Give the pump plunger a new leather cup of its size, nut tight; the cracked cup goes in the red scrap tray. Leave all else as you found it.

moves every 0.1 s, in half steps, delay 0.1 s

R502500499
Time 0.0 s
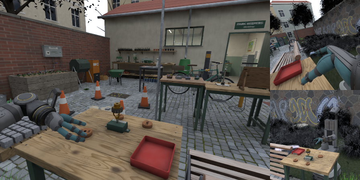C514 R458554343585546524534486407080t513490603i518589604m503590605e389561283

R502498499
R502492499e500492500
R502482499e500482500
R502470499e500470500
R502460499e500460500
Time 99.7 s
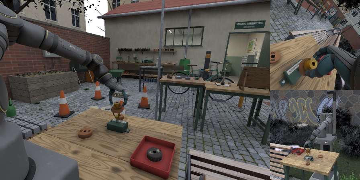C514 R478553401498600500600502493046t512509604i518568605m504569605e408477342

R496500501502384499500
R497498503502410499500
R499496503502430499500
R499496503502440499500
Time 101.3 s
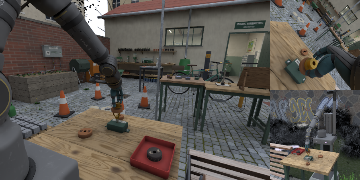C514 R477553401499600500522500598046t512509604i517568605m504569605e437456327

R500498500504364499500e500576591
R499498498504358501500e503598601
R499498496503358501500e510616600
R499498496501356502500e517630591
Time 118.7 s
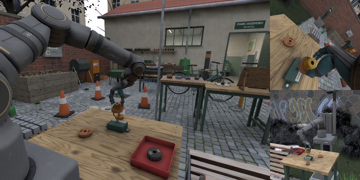C514 R477553401501600501412500548046t513510605i518569606m504569605e440481350

R502500495499382503500
R503500497500414500500e531560517
R504498499500450500500
R502498499
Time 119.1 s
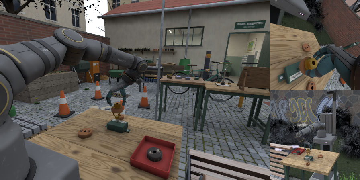C514 R477554401499600500402500482046t513510605i518569606m504569605e448493354

hold
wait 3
Rt500501500
Rt500507500i500494500m500494500
Rt500512500i500488500m500489500
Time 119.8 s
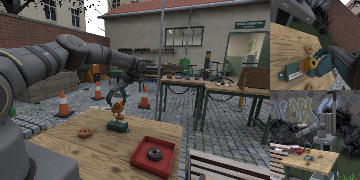C514 R477554401500600500404500472046t513510605i518569606m504569605e449496355

R500500500500502500500t500512500i500488500m500488500
Rt500502499i500498499m500499500
Rt501506499i500496499m500500499
R502498499500504500500t501512497i500492498m500498499
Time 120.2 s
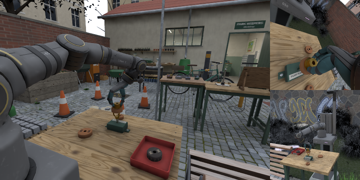C514 R477554401500600500404500473027t513519605i518559606m504559605e449496355

R502498499500514500500t501516496i500489498m500495499
R501498497500530500500i499490497
R499498498500566500500t501516496i499487497m500495499
R499500498500602500500
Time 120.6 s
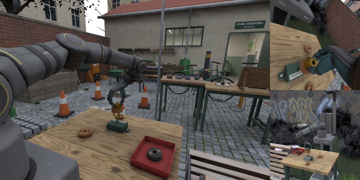C514 R477554401500600500402500479024t512522604i518559605m503558604e448495355

R500498500500630500500t504516495
R500498500501642502500t504517495
R500500500501648502500
R499500498499648503500
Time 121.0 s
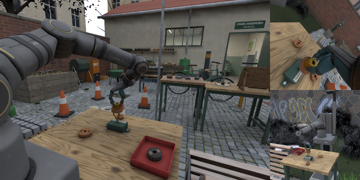C514 R477554401500600500408500539023t512521604i518558605m503557604e440485352

R497500499499650503500
R498500501498648501500
R498500501498650501500
R500500500498648501500
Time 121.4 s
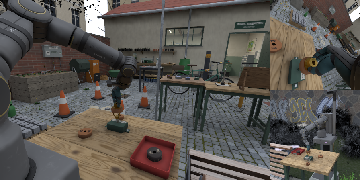C514 R477554401499600500465500594023t511521604i518557605m503556604e425475346

R500500500500644500500
R500500500499636498500t506517495e390534471
R500500500501630497500
R501498502501624497500
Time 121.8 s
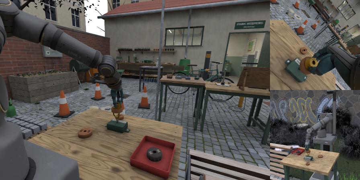C514 R477554400498600499542502591023t510522604i518558605m503557604e408475340

R499498504501622497500
R499500504499628498500e446630521
R499500504497636497500e485602531
R501502504495644498500e527560541
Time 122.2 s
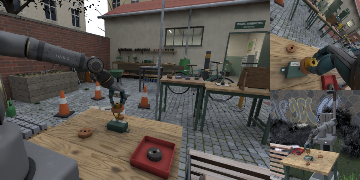C514 R477554401497600501589502545023t511522604i518558606m503557604e395491340

R503502501494648496500e565520552
R503502501494650496500t507515496i499487496e600496560
R503500501494650496500e627486561
R504500501495650498500e648498560
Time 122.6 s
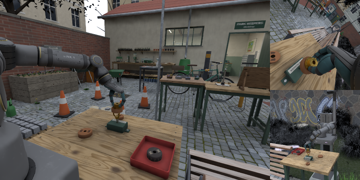C514 R477554401498600501595503468023t511522604i518559605m503558604e401497347

R504498501497646499500e656512551
R504498501497630499500
R504498499496606501500
R504498499496568501500
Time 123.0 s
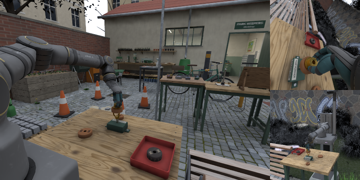C514 R477554401500600502544502410023t513522604i518559605m503557604e423498356

hold
R504498499498514501500
hold
hold
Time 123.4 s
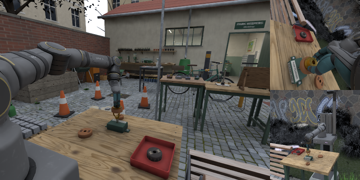C514 R477554401500600501516501401023t513522604i518559605m503557604e433501358

hold
R504498499498496501500t503511497i499490498m500497499
R504498499498490501500t501503500i500497500m500499500
R506498498498470501500t500499500i500501500m500501500
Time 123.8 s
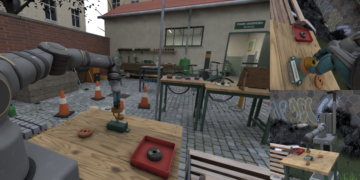C514 R477554401500600501516501401023t513522604i518559605m503557604e433501358

R505498496500446500500t500499500i500501500m500502500
R506500498500416500500t500499500i500502500m500502500e412462480
R503500497500392500500t500498500i500502500m500502500
R501498497500376500500t500493500i500506500m500506500
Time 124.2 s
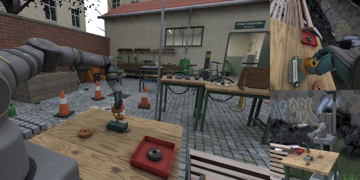C514 R478554401499600501545501410028t513519604i518561606m503560605e426498357

R499498498499372498500t500489500i500508500m500508501
R497498499499382498500t500489500i500506500
R497500499499400498500t500495500m501504500
R497500499499434498500t500499500e468458464
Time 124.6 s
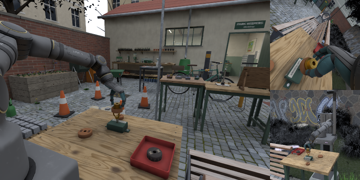C514 R477554401499600501590502457046t513509605i518568606m503567606e410489349

R500500500499464498500t500501500
R500500500m500501500
hold
hold
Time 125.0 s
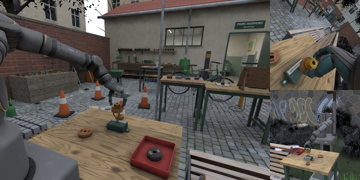C514 R477554401499600500597501477047t513509605i518569606m504569605e406484345

hold
Rt500503500i500497500m500497500
R502498499500502500500t500509500i500492500m500492500
Rt500512500i500488500m500488500
Rt500511500i500488500m500488500
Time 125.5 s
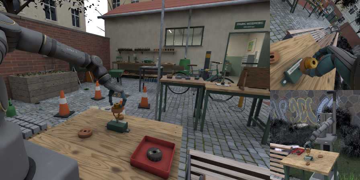C514 R477554401500600500597500477037t513514605i518564606m504564605e406484344

R502500499500502500500t500509500i500493500m500495500
R502500499500504500500t500499500i500497499m500499500
Rt501511497i499490497m500496498
R502500499500504500500t502523492i499482494m500492497
